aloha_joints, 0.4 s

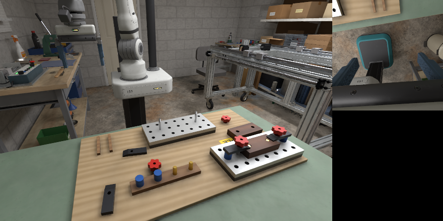R joints 33 2 122 0 56 -31, 380 -206 278, 0 0 -100, -2 -100 0, 110. Torso joints 577. Base. Camera 1047 -112 404, -84 26 -47, 30 95 -1
[0.569, 0.037, 2.123, 0.000, 0.983, -0.544, 1.00, 0.577, 0.000, 0.000, 0.000]

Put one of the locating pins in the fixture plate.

[0.365, 0.154, 1.978, -0.003, 1.011, -0.073, 0.50, 0.577, 0.000, 0.000, 0.000]
